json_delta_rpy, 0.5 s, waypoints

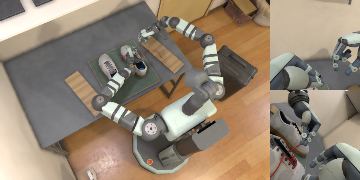R 612 -93 930, 4 30 -95, 26 92 30, 9, tips 13 24 105, 13 53 105, 5 37 63, -8 34 56. L 582 -24 932, 26 -78 -57, -97 -17 -19, 0, tips 11 -37 105, 14 -44 106, 5 -37 57, -8 -35 50. Base. Camera -35 455 2260, 26 -23 -94, -52 -85 6

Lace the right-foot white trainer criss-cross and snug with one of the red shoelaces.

{"right": {"position": {"x": -0.1, "y": -0.1, "z": 0.1}, "thumb": {"thumb_x": 0.2, "thumb_y": 0.0, "thumb_z": -0.4}, "index": {"index_x": -0.1, "index_y": 0.3, "index_z": 0.1}, "middle": {"middle_x": -0.1, "middle_y": -0.1, "middle_z": 0.2}, "ring": {"ring_x": 0.0, "ring_y": 0.0, "ring_z": 0.3}}, "left": {"position": {"x": 3.0, "y": 11.5, "z": 114.6}, "rotation": {"roll": -13.4, "pitch": 3.1, "yaw": 7.8}, "thumb": {"thumb_x": 2.3, "thumb_y": -9.7, "thumb_z": -2.9}, "index": {"index_x": 1.1, "index_y": 8.2, "index_z": -3.0}, "middle": {"middle_x": 0.0, "middle_y": 0.2, "middle_z": -0.5}, "ring": {"ring_x": 0.0, "ring_y": -0.8, "ring_z": -0.8}}, "base": {"forward": -0.1, "left": 0.0, "turn_left": 0.0}}
